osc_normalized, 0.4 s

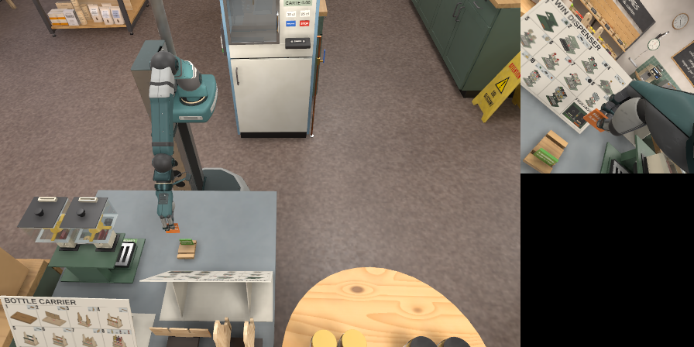R 84 -686 980, -2 -21 -98, 5 -98 21, 1, tips 15 39 124, 24 54 125, 7 54 125. Base. Camera 507 -1344 2067, -7 64 -76, 100 5 -5

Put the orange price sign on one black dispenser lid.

[-0.059, 0.053, 0.574, -0.220, 0.052, 0.018, 1.00, 0.000, 0.000, 0.000, 0.000, 0.000, 0.000, 0.000, 0.000, 0.000, 0.000, 0.000, 0.000]
